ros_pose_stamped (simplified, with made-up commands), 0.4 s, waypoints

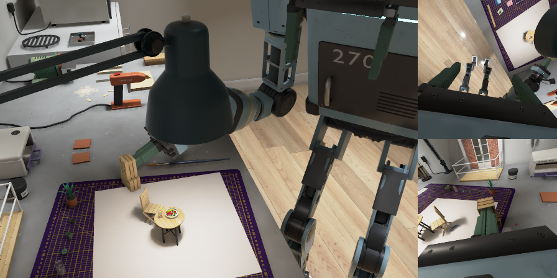R 448 -436 68, 87 -35 -35, -38 -93 0, 0. L 431 -29 396, 0 0 -100, 0 -100 0, 110. Camera 955 86 593, -71 -44 -55, -52 85 -1
right_pose: {position: {x: 0.4481, y: -0.4363, z: 0.0677}, orientation: {x: 0.805, y: -0.156, z: 0.561, w: 0.111}}
right_gripper: {position: 0.0004}
left_pose: {position: {x: 0.4312, y: -0.0295, z: 0.3957}, orientation: {x: 1.000, y: 0.000, z: 0.000, w: 0.001}}
left_gripper: {position: 0.1100}

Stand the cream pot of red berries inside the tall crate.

right_pose: {position: {x: 0.4514, y: -0.4374, z: 0.0651}, orientation: {x: 0.805, y: -0.156, z: 0.561, w: 0.111}}
right_gripper: {position: 0.0028}
left_pose: {position: {x: 0.4313, y: -0.0295, z: 0.3957}, orientation: {x: 1.000, y: 0.000, z: 0.000, w: 0.001}}
